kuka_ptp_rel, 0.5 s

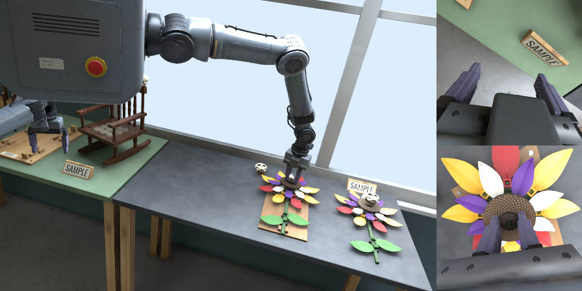R joints 23 92 -88 68 -27 22 -59, 146 -755 69, 0 1 -100, -65 -76 0, 30. L joints -25 16 -24 132 14 -103 15, 250 170 123, 0 0 -100, 0 -100 0, 94. Torso joints 509. Base. Camera -874 -181 739, 87 -21 -45, -17 -98 13

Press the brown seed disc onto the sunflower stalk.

R: PTP_REL {A1 -0.86, A2 -2.65, A3 -0.61, A4 -2.66, A5 1.54, A6 0.30, A7 0.50}
R: GRIP(0.5)
L: PTP_REL {A1 -0.13, A2 0.06, A3 0.22, A4 0.20, A5 0.04, A6 -0.12, A7 -0.20}
